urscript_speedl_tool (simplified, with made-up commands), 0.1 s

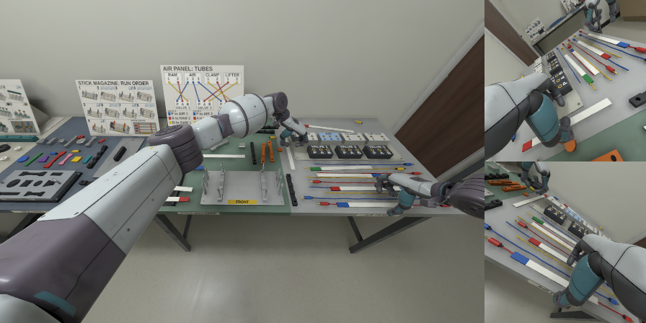R 536 551 303, 0 100 -1, 1 1 100, 44, tips 21 9 153, 24 93 137, 8 54 93. L 252 559 610, 1 100 0, -100 1 1, 15, tips 24 -33 134, 26 -83 135, 8 -54 93. Base. Head 0 48. Camera 1437, 0 74 67, 100 0 0

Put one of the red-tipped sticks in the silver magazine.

right: speedl(in_tool([0.002, 0.002, 0.010, 0.00, 0.00, 0.00]), a=5)
right: rq_move(187)
right: set_thumb([0.012, 0.041, -0.069])
right: set_index([0.005, -0.025, 0.001])
right: set_middle([0.000, 0.000, 0.000])
left: speedl(in_tool([-0.002, 0.003, 0.002, 0.00, 0.00, 0.00]), a=5)
left: rq_move(223)
left: set_thumb([0.000, 0.000, 0.000])
left: set_index([0.000, 0.000, 0.000])
left: set_middle([0.000, 0.000, 0.000])
set_base([0.000, 0.000, 0.00])
set_head([0.00, 0.00])
